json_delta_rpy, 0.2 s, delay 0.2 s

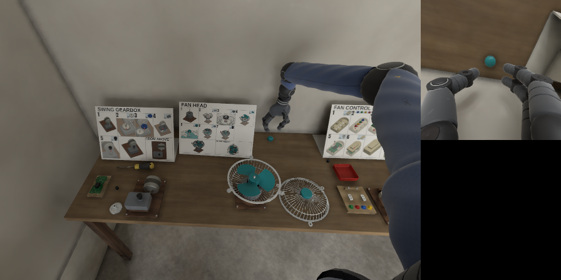R 923 -595 104, 6 1 -100, 15 99 2, 48, tips 0 -36 176, 15 35 178, -15 35 178. Base. Camera 139 -29 893, 69 -16 -71, -23 -97 0

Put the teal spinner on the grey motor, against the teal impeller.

{"arm": {"position": {"x": -0.5, "y": -0.8, "z": -2.3}, "rotation": {"roll": 0.2, "pitch": 0.6, "yaw": -0.9}}}
